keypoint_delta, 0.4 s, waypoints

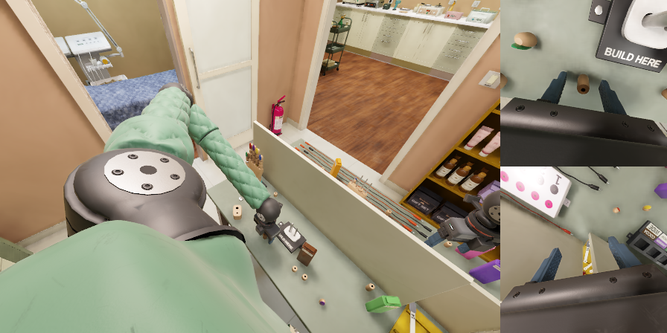R 579 594 234, 0 100 0, 99 0 -14, 84. L 62 832 378, 0 100 0, 60 0 -80, 59. Base. Head 53 46. Camera 1676, 0 72 69, 100 1 0

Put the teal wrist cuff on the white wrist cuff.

R500500500501500501501500499 L500499499516501479483500524 B500500500 E500500
